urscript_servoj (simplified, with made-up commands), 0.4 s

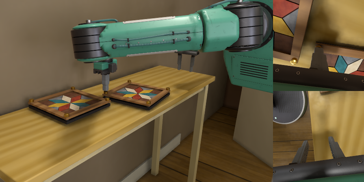R joints 100 42 -109 126 89 -76 -18, 444 -148 976, 0 0 -100, 98 20 0, 50. L joints 80 43 -90 95 -98 84 64, 616 227 918, 0 0 -100, 20 -98 0, 0. Torso joints 665. Base. Camera -171 976 1280, 60 -73 -33, -76 -64 4
right: servoj([1.7524, 0.7303, -1.8943, 2.2035, 1.5584, -1.3275, -0.3151])
right: rq_move(140)
left: servoj([1.3896, 0.7470, -1.5648, 1.6571, -1.7166, 1.4634, 1.1201])
left: rq_move(255)
set_torso([0.665])
set_base([0.000, 0.000, 0.0000])

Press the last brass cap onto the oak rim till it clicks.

right: servoj([1.7510, 0.7283, -1.8943, 2.1971, 1.5605, -1.3274, -0.3198])
left: servoj([1.3642, 0.7394, -1.5735, 1.6403, -1.7349, 1.4390, 1.1144])
set_base([0.000, 0.000, 0.0001])
